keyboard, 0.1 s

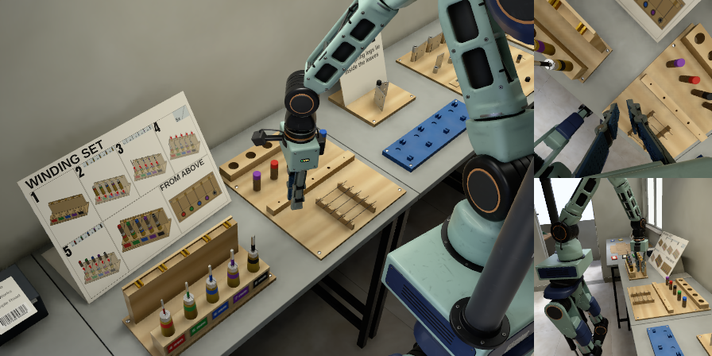R 71 923 888, -1 100 0, -22 0 98, 20. Base. Camera 1049, 1 70 72, 100 -1 0

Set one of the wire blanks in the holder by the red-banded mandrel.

> d6 f5 w9 q4
